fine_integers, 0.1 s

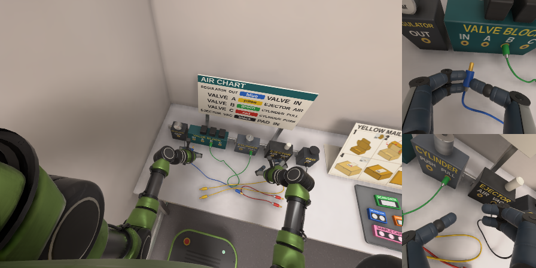R 536 -218 114, 71 0 -71, 40 -83 40, 40, tips 0 -29 129, 12 28 130, -12 28 131. L 537 174 68, 62 -2 -79, -3 -100 -1, 5, tips 0 9 126, 12 -13 132, -12 -13 130. Base. Camera 100 17 964, 52 13 -84, 24 -97 0
53586,-21793,11414,25923,7949,10709,4010,0,-2893,12932,1152,2832,13036,-1151,2822,13052,53694,17393,6800,29627,-542,10245,507,0,936,12624,1152,-1260,13187,-1152,-1302,13020,0,0,0

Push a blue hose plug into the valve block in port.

53599,-21806,11398,25920,7951,10701,3998,0,-2887,12939,1151,2757,13031,-1151,2851,13035,57312,18469,4584,29537,1807,10542,0,0,-862,11325,1151,541,11887,-1151,397,12021,2,-8,-1
